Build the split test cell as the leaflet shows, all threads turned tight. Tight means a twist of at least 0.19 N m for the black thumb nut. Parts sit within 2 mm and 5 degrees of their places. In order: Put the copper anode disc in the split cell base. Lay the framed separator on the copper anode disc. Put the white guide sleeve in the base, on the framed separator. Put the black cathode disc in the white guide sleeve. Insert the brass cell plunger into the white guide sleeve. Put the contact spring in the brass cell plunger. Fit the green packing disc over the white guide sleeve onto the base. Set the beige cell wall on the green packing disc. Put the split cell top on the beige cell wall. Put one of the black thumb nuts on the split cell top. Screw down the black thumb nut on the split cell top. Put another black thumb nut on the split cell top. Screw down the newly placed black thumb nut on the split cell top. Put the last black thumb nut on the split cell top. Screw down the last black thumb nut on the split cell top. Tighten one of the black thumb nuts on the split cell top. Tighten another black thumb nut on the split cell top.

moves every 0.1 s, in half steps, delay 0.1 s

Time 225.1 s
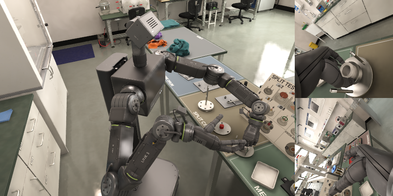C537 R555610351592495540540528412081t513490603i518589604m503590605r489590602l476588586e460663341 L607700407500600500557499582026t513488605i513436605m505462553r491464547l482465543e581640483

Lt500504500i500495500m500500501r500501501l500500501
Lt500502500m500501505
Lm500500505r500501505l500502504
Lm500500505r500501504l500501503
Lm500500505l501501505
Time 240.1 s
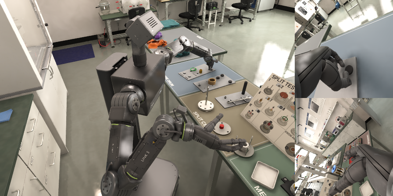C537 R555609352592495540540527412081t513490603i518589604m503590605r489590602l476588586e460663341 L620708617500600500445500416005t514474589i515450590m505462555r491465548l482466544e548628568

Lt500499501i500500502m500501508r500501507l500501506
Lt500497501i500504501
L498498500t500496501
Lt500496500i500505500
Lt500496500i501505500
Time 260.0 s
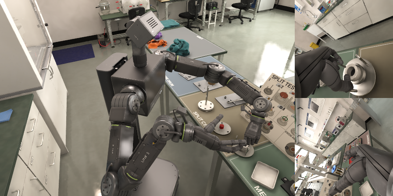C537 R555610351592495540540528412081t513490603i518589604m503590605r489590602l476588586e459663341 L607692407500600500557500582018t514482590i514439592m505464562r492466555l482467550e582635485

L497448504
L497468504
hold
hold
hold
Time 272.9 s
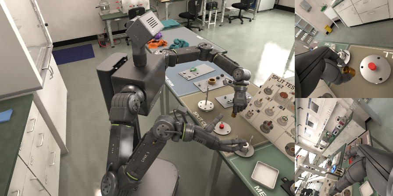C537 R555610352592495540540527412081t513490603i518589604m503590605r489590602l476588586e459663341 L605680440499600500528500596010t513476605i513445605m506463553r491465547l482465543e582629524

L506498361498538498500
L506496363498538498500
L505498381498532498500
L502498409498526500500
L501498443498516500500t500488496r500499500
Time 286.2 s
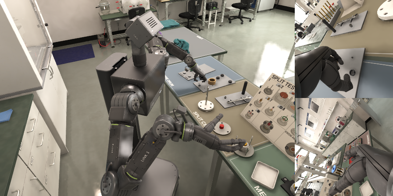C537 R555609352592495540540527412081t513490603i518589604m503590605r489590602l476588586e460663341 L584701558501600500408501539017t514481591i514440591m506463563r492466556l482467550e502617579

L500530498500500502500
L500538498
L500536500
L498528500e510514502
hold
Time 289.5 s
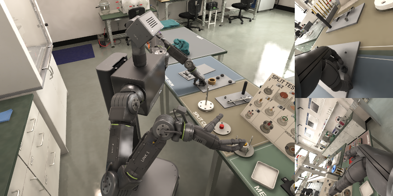C537 R555610352592495540540527412081t513490603i518589604m503590605r489590602l476588586e460663341 L584710558500600500408500539017t514481591i514440591m506463563r492466556l482467550e506620579

Lt500497500i500502500
Lt500495500i500505500
hold
Lt500497500i500505500
Lt500498500i500505500
Lt500498500i500505500
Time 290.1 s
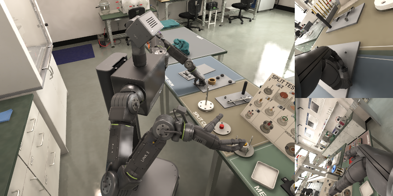C537 R555610352592495540540527412081t513490603i518589604m503590605r489590602l476588586e460663341 L584710558500600500408500539008t514476591i515447592m506463562r492466556l482467550e506620579

Lt500498500i500505500
L498500500t500501500i500501500
L498502500t500499498i500502498m500500499r500500499l500500499
L498506500t501497498i501503498m500500497r500500497l501500498
L500506500
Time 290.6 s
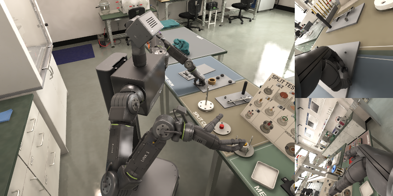C537 R555610352592495540540527412081t513490603i518589604m503590605r489590602l476588586e460663341 L584710558500600500408500539006t514475590i515450591m506463561r492466555l482467549e506620579

L498506500t500496499i500503499m500500497l501500498
L498506500m500500497r500500498l500500498
Lr500500498l500500498
Lm500500497r500500498l500500498
L500504502
Lm500500498r500499498l500499498
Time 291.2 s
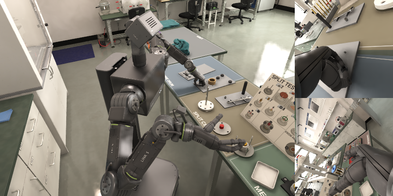C537 R555610352592495540540527412081t513490603i518589604m503590605r489590602l476588586e460663341 L584711558500600500408500539006t514475590i515449590m506463556r492467551l482467546e507620579

hold
hold
L500502500
Lm500499499r500499499l500499499
L500498500
L500494500
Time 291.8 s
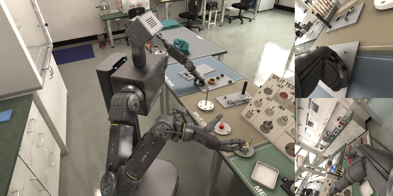C537 R555610352592495540540527412081t513490603i518589604m503590605r489590602l476588586e460663341 L584710558500600500408500539006t514475590i515449591m506462554r492465549l482465544e507620579

L500488502
L498482500t501497499i501505499
L498482500
L498486500
L498492500t500496499
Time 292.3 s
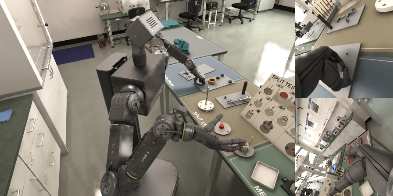C537 R555609352592495540540527412081t513490603i518589604m503590605r489590602l476588586e460663341 L584708558500600500408500539006t515475590i515450592m506462554r492465548l482465544e505619579

hold
hold
hold
L498488500
L498478498
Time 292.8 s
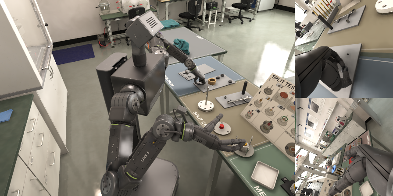C537 R555610352592495540540527412081t513490603i518589604m503590605r489590602l476588586e460663341 L584707558500600500408500539006t515475590i515450592m506462554r492465548l482465544e505619579

L499460484500506500500
L502450464500512500500
L509444433500524500500
L513446405500534500500
L517452383498542500500e536502502
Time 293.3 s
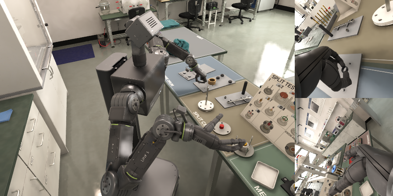C537 R555609352592495540540527412081t513490603i518589604m503590605r489590602l476588586e460663341 L585698549500600501413500549006t515475590i515450592m506462554r492465548l482465544e504616579

L518454373498544500500e546512501
L519456369498546500500
L519460367498546500500
L517468367500546500500
L518478365500546500500
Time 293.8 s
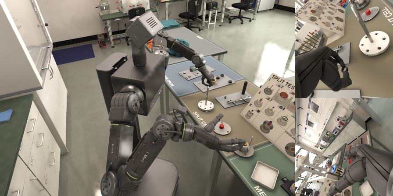C537 R555610352592495540540527412081t513490603i518589604m503590605r489590602l476588586e460663341 L589689522500600500433500574006t515475590i515450592m506462554r492465548l482465544e517619578

L520488365500546500500
L520494365498544500500
L520498365498544500500
L517498367498544500500
L518498365498544500500
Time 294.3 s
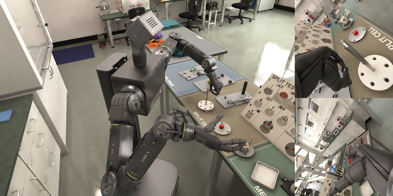C537 R555610352592495540540527412081t513490603i518589604m503590605r489590602l476588586e460663341 L594688494500600500460499592006t515475590i515450592m506462554r492465548l482465544e542623572

L518498365498544500500
L518498365498546500500e615518417
L518498365498546500500e611514404
L520498365498544498500e604512393
L519498367498544498500e596516384
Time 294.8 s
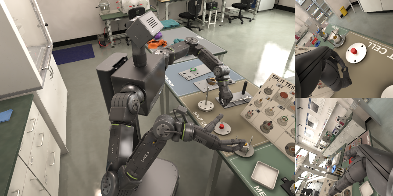C537 R555610352592495540540527412081t513490603i518589604m503590605r489590602l476588586e460663341 L598688466499600500492500600006t515475590i515450592m506462554r492465548l482465544e565627554

L519498367498544498500e584518380
L517498367498544498500e576518370
L518498365498544500500
L518498365498544500500
L520498365498544500500
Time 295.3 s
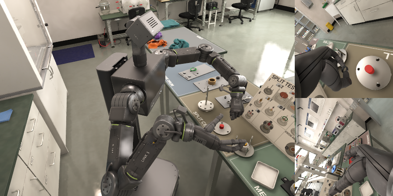C537 R555610352592495540540527412081t513490603i518589604m503590605r489590602l476588586e459663341 L602688438499600500524500597006t515475590i515450592m506462554r492465548l482465544e581631527

L519498367498544498500
L519498371500542498500
L517500379500540498500e500510334
L512500403498532498500e492506359
L509498431498524498500t501497499i501505497e487500391
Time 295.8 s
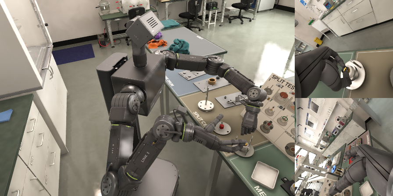C537 R555610351592495540540528412081t513490603i518589604m503590605r489590602l476588586e459663341 L606688411499600500552500585006t515475590i515450592m506462554r492465548l482465544e584635493

L504498464498514498500
hold
hold
hold
hold
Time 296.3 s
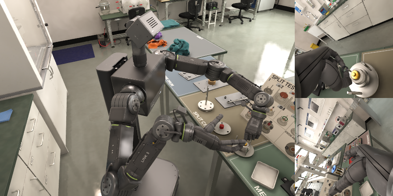C537 R555610351592495540540527412081t513490603i518589604m503590605r489590602l476588586e459663341 L607688406500600500557500582006t515475591i516450591m506462554r492465548l482465544e583634486

hold
hold
hold
L501498506
hold
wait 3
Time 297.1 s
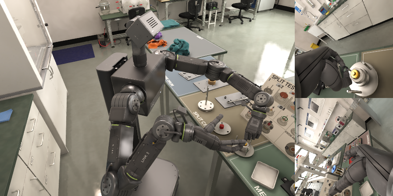C537 R555610351592495540540527412081t513490603i518589604m503590605r489590602l476588586e459663341 L607688407500600500557500582006t515475591i516450591m506462554r492465548l482465544e583634486

L498508502
L498518502
L498532502
L498538502
L498534502
L497526504
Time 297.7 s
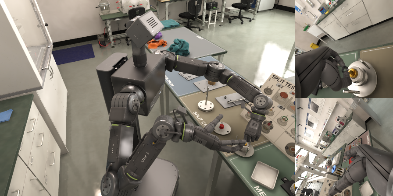C537 R555610351592495540540528412081t513490603i518589604m503590605r489590602l476588586e459663341 L607693407500600500557500582006t515475591i516450591m506462554r492465548l482465544e582638485

hold
hold
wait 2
L498500502
L498500502500500498500
L498504502
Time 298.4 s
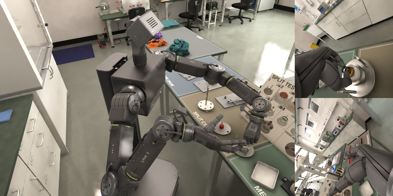C537 R555610351592495540540528412081t513490603i518589604m503590605r489590602l476588586e459663341 L607696407500600500557500582006t515475591i516450591m506462554r492465548l482465544e581639484

L498506502
L500508502
L500510502
L500510502
L497510504
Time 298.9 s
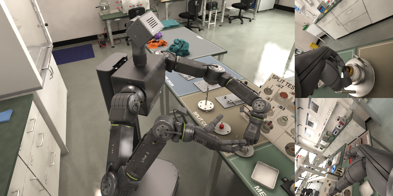C537 R555610351592495540540528412081t513490603i518589604m503590605r489590602l476588586e459663341 L607698406500600500557500582006t515475591i516450591m506462554r492465548l482465544e581640484

L497506504
hold
L498498502
hold
L500498502
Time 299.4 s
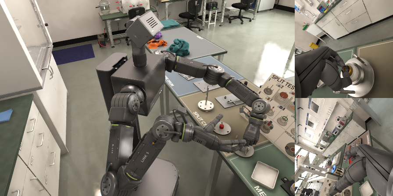C537 R555610351592495540540527412081t513490603i518589604m503590605r489590602l476588586e459663341 L607698406501600500557500582006t515475590i516450591m506462554r492465548l482465544e581640484

hold
hold
hold
Lt499498500i500503499
Lt500499500i500501500
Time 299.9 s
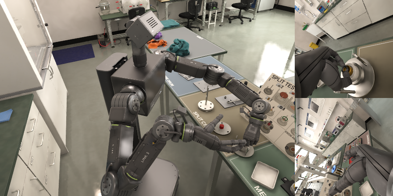C537 R555610351592495540540528412081t513490603i518589604m503590605r489590602l476588586e459663341 L607698406501600500557500582006t515475591i516450591m506462554r492465548l482465544e581640484

Lt500501500i500499500
L497500504t500502500i500498500
Lt500503500i500498500
Lt500503500i500497500
Lt499506501i499494500m500501503r500500502l500501502
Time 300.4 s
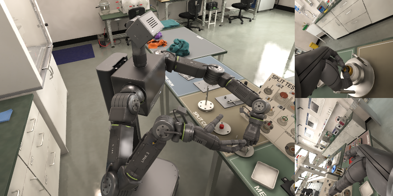C537 R555610351592495540540528412081t513490603i518589604m503590605r489590602l476588586e459663341 L607698406501600500557500582011t515478590i515447592m506462554r492465548l482465544e581640484

Lt499505500m500501505r500501504l500501503
Lt499502500i499496500m500500505r500501503
Lt500498499m500500505l500500502
Lr500500502
Lt500498500l500500501
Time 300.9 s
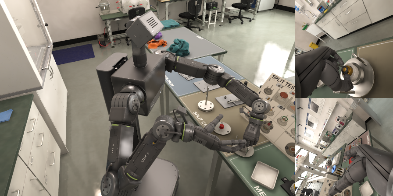C537 R555610351592495540540527412081t513490603i518589604m503590605r489590602l476588586e459663341 L607698406501600500557500582016t514481590i514442592m506463561r492466552l482466547e581640484

Ll500500501
Lr500500502l501501503
L499496504
L499494504m499500501l500500501
L497484504l500500501
L497470504
L497454504l500501500
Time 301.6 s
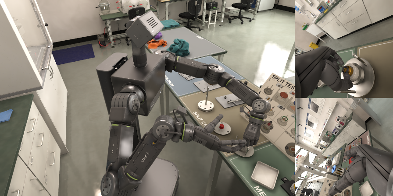C537 R555610351592495540540528412081t513490603i518589604m503590605r489590602l476588586e459663341 L607697407501600500557500582014t514479591i514442592m505463562r492466555l482467550e581640484

L497440504
L497436504
L497444504
L500460502
hold
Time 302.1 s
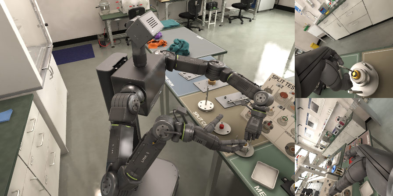C537 R555610351592495540540527412081t513490603i518589604m503590605r489590602l476588586e459663341 L607685407501600500557500582014t514479591i514442592m505463562r492466555l482468550e583634487

hold
hold
L497498504
hold
hold
hold
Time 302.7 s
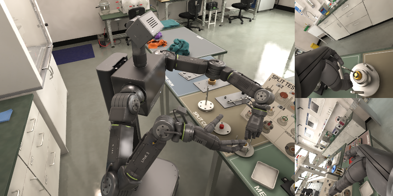C537 R555610351592495540540527412081t513490603i518589604m503590605r489590602l476588586e459663341 L607684407501600500557500582014t514479591i514442592m505463562r492466555l482468550e583634487

Lt500502503i500498504m500500503
Lt500509510i499488511m500497517
Lt501521513i501477513m499479535
Lt500527509i505477508m500459537
Lt499522502i505484501m500458523
Lt498511499i505492499m502467507
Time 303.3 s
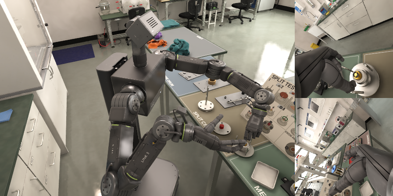C537 R555610351592495540540527412081t513490603i518589604m503590605r489590602l476588586e459663341 L607684407501600500557500582066t515504605i517416606m504435603r492466555l482468550e583634487

Lm501483500
hold
Lm500497500
hold
hold
L497498518500492500500t500494501i500502500m500503500
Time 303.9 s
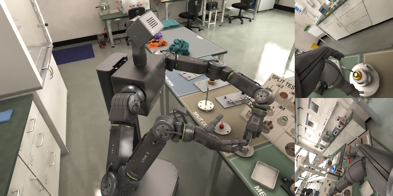C537 R555610351592495540540528412081t513490603i518589604m503590605r489590602l476588586e459663341 L607684407501600500557500582081t513510603i520412605m505410605r492466555l482468550e583634487

L498498538500482500500t500491501i500505501m500505500
L496496574500466500500i500504500m500505500e511492607
L495496605500454500500i500501499m500505500e508482639
L491494628500444500500i500498498m500505500
L490494638500438502500i500497498m500504500
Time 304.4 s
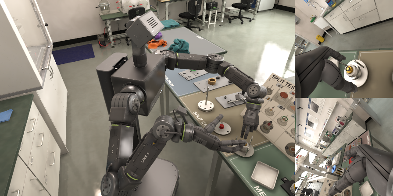C537 R555610351591495540540527412081t513490603i518589604m503590605r489590602l476588586e459663341 L607684421501600500536499593070t513501604i520421607m505418605r492466555l482468550e585631508

L489494642498434502500i500497498
L489496642498434502500i500496498
L489496642500434502500t500495501i500494499m500502500
L489496642500436502500t500499500i501494498m500501500e430476635
L489496642500436502500t500501500i501498499e421478623
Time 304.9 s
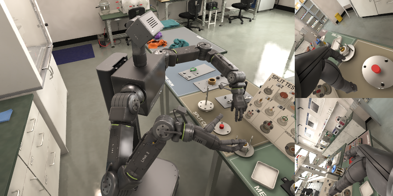C537 R555610352591495540540527412081t513490603i518589604m503590605r489590602l476588586e459663341 L605683451501600500489500599068t513499605i519417606m505421605r492466555l482468550e575627541

L492496640500434502500i500502499e415480612
L492496640500434500500i500504500
L496496639500434500500i500502500
L500496640500434500500i500501500
L506498639502436502500
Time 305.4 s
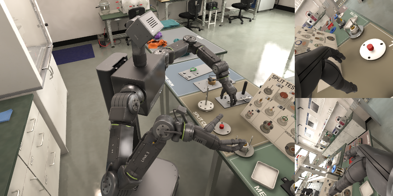C537 R555610352591495540540527412081t513490603i518589604m503590605r489590602l476588586e459663341 L604682480501600499445501584068t513501604i520420606m505421605r492466555l482468550e555624563

L508498639502436502500
L506500639502436500500
L500498640502434500500
L492500638500434500500
L482498637500434500500e404492533
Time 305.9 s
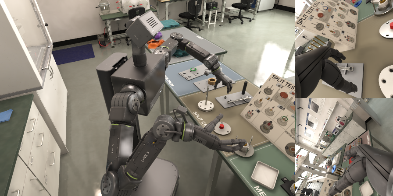C537 R555610352591495540540527412081t513490603i518589604m503590605r489590602l476588586e459663341 L605682509500600499413501549068t513501604i520420606m505421605r492466555l482468550e535622574

L476498636500434498500e404496527
L466498634502436498500e401498521
L460500633502436500500e402496515
L456504633502436500500e407498509
L457506631502434500500
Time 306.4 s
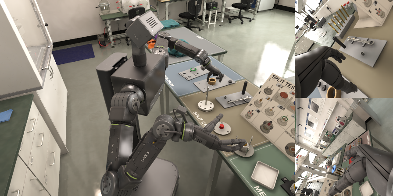C537 R555610352591495540540527412081t513490603i518589604m503590605r489590602l476588586e460663341 L599682537501600500400501505068t513501604i520420606m505421605r492466555l482468550e514621579

L461512631502434500500
L467518632500434500500
L470522635500434500500e456506499
L472526635502434500500e466510499
L474526636502434500500e478514498
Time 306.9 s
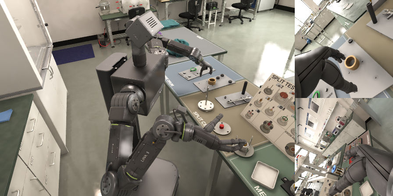C537 R555610352591495540540527412081t513490603i518589604m503590605r489590602l476588586e460663341 L592686565501600500409501458068t513501604i520420606m505421605r492466555l482468550e501621579

Re502500498 L476528634502434500500e488514498
L476526636502434500500e496512499
L476526634502434500500e504512501
L476528636502434500500e518514501
L476528634502436500500e524512502
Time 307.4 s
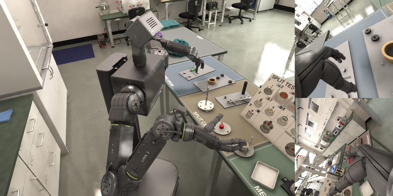C537 R555610352591495540540527412081t513490603i518589604m503590605r489590602l476588586e460663341 L587692593501600501439501421068t513501604i520420606m505421605r492466555l482468550e500624579

L479526630502436500500e536516502
L478524622502440500500
L484518599502450500500
L488512573502464500500
L493506541502480500500
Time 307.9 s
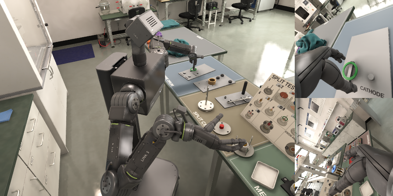C537 R555609352592495540540527412081t513490603i518589604m503590605r489590602l476588586e459663341 L583697617500600501474501403068t513501604i520420606m505421605r492466555l482468550e507626579

hold
hold
hold
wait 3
L499498496
hold
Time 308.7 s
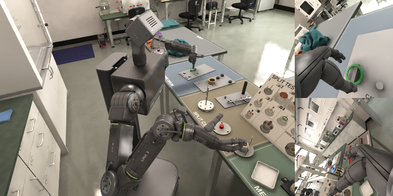C537 R555609352592495540540527412081t513490603i518589604m503590605r489590602l476588586e459663341 L583697619500600502478502403068t513501604i520420606m505421605r492466555l482468550e509627579

hold
hold
Re506502491 L498506498e496514499
L498516500
L498530500
L498536502500500498500
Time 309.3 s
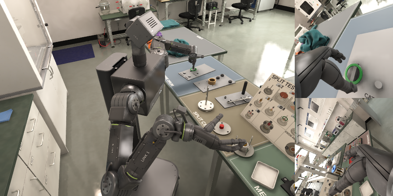C537 R555610352592495540540528412081t513490603i518589604m503590605r489590602l476588586e460663340 L583699619500600502478502403068t513501604i520420606m505421605r492466555l482468550e509628579

L498536500
L498528500
L498516500
L498508500
hold
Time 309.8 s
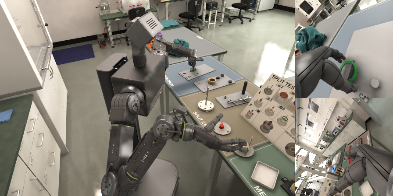C537 R555609352592495540540527412081t513490603i518589604m503590605r489590602l476588586e460663340 L583705619501600502478502403068t513501604i520420606m505421605r492466555l482468550e511629579

hold
hold
Lt500495500i500504500m500505500
hold
Lt500495500i500504500m500505500
Lt500495500i500504500m500505500
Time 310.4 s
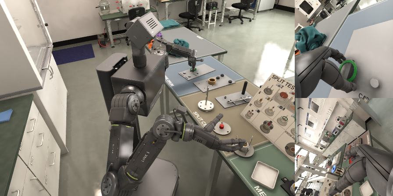C537 R555609352592495540540527412081t513490603i518589604m503590605r489590602l476588586e460663340 L583705619501600502478502403061t513498605i520423606m505425605r492466555l482468550e511629579

Lt500495500i500504500m500505500
Lt500495500i500504500m500505500
Lt500501500i500504500m501500500
Lt500501500i500504500
Lt500499500i500499500m500501500
